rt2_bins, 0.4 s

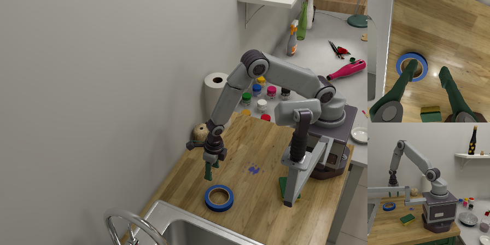R 310 310 98, 8 4 -100, 6 -100 -3, 50. Camera -100 1068 1128, 41 -61 -67, -87 -49 -9

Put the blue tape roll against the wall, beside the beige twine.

0 93 182 114 120 141 133 127
